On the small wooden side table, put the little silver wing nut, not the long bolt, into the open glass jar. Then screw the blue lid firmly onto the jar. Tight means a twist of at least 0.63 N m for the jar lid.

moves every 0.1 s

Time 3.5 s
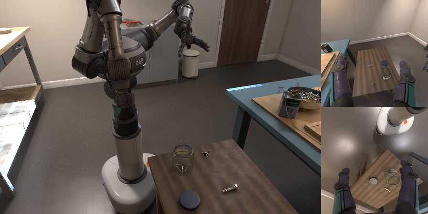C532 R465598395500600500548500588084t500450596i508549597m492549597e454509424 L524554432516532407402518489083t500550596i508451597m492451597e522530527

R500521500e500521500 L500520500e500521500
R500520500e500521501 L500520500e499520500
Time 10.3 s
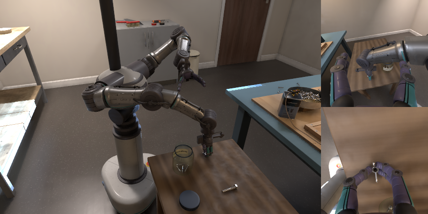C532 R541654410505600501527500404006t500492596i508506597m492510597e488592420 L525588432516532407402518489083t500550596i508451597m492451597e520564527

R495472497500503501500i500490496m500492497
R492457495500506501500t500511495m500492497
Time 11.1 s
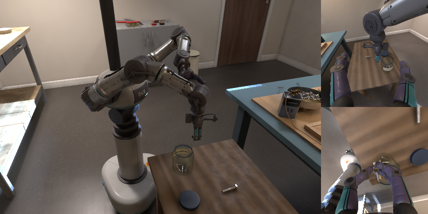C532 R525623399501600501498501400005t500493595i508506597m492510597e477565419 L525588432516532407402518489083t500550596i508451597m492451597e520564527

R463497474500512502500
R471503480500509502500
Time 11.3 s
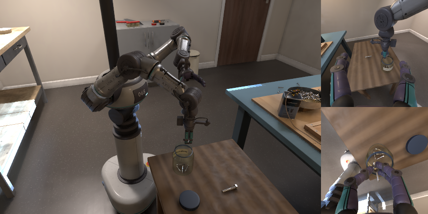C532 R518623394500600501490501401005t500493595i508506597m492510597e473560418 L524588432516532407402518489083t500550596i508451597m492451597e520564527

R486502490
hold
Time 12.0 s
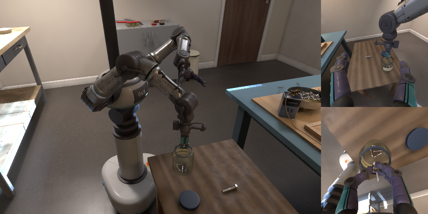C532 R515627393499600501488501401005t500493595i508506597m492510597e472559416 L525588432516532407402518489083t500550596i508451597m492451597e520564527

R500511500
R499509500
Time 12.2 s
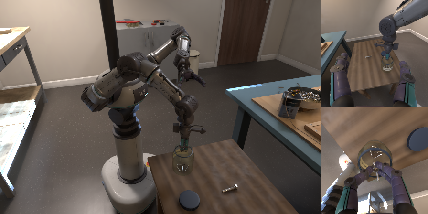C532 R515629393499600501488500401005t500493595i508506597m492510597e472560416 L525588432516532407402518489083t500550596i508451597m492451597e520564527

R499508500
hold
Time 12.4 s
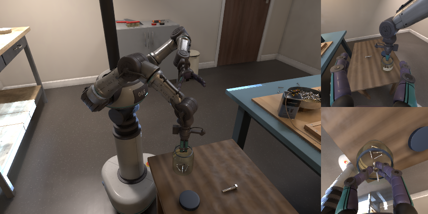C532 R515631393499600501488500401004t500493595i508506597m492510597e473561416 L525588432516532407402518489083t500550596i508451597m492451597e520564527

hold
hold
Rt500505498i500494498m500496499
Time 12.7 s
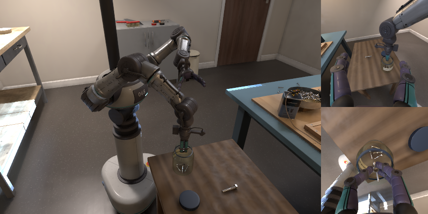C532 R515631393499600501488500401004t500493595i508506597m492510597e473561416 L525588432516532407402518489083t500550596i508451597m492451597e520564527

R500500500t500501500i500499500m500499500
Rt500499500i500501500m500501500
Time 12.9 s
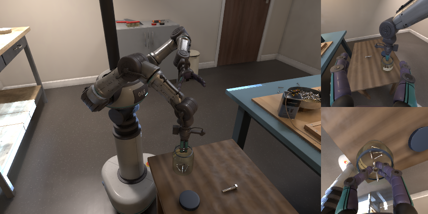C532 R515631393499600501488500401006t500491596i508507598m492510597e473561416 L525588432516532407402518489083t500550596i508451597m492451597e520564527

hold
Rt500500499i500501499m500501499
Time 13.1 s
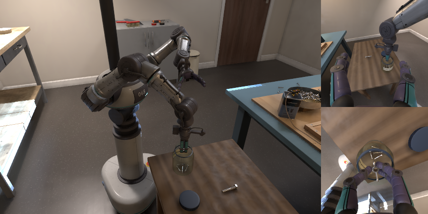C532 R515631393499600501488500401008t500491596i508508598m492511597e473561416 L525588432516532407402518489083t500550596i508451597m492451597e520564527

Rt500499500i500501500m500502500
Rt500498500i500503500m500503500
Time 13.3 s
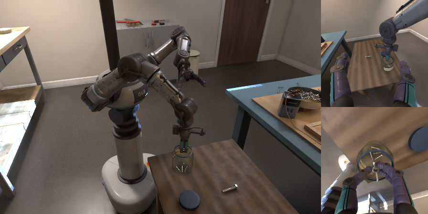C532 R515631393499600501488500401009t500490596i508508597m492512596e473561416 L525588432516532407402518489083t500550596i508451597m492451597e520564527

Rm500503500
R500493500m500503500
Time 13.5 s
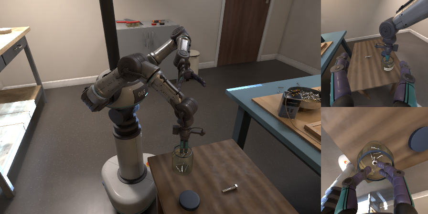C532 R515631393499600501488500401012t500489596i508510597m492513596e473561416 L525588432516532407402518489083t500550596i508451597m492451597e520564527

R500479500
R500475500
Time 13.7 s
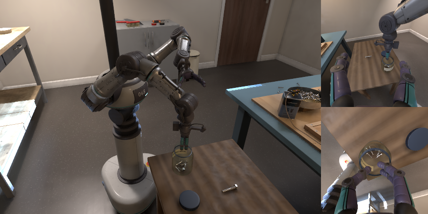C532 R515625393499600500488500401013t500489596i508510597m492514596e472559416 L525588432516532407402518489083t500550596i508451597m492451597e520564527

R499486500i500502499m500499500
Ri500501499m500497500
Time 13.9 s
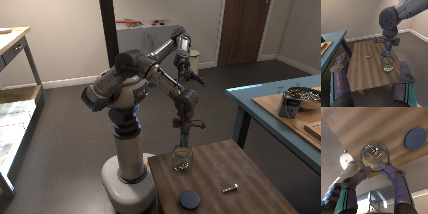C532 R515624393499600501488500401013t500489596i508511597m492514596e471558417 L525588432516532407402518489083t500550596i508451597m492451597e520564527

hold
Rt500499500
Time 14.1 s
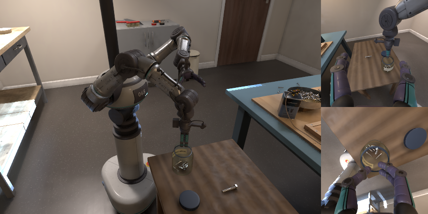C532 R515624393499600501488500401012t500489596i508511597m492512596e471558417 L525588432516532407402518489083t500550596i508451597m492451597e520564527

hold
hold
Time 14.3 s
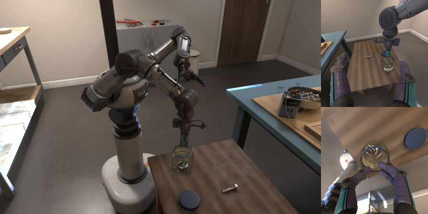C532 R515624393499600501488500401013t500488596i508511597m492512596e471558417 L525588432516532407402518489083t500550596i508451597m492451597e520564527

R501495493500485499500t500498500i500502500m500502500 L501509491499501501500
R501491485500469499500t500494500i500506500m500505500 L502519482498502502500
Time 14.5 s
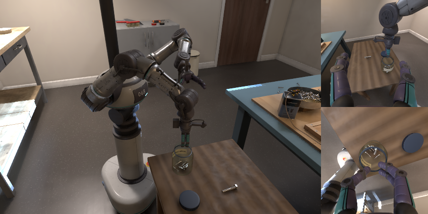C532 R515623391500600500497500400013t500487596i508512597m492512596e470558416 L525589431515531406402518490083t500550596i508451597m492451597e522566525

R501491482500462500500t500491500i500509500m500509500 L500525480497502503500
R501492482500462500500t500489500i500511500m500511500 L496527483497502503500
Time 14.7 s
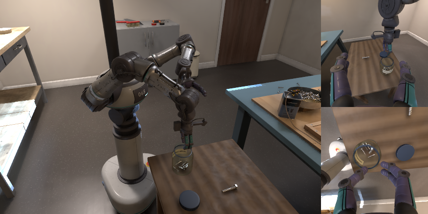C532 R516620387500600500532500405025t500481596i508517597m492517597e469559411 L525596425513529405401515491083t500550596i508451597m492451597e527572521

R501495482500462500500t500489500i500512500m500512500 L494529486497502503500
R501498482500462499500t500489500i500512500m500512500 L493529487497502502500
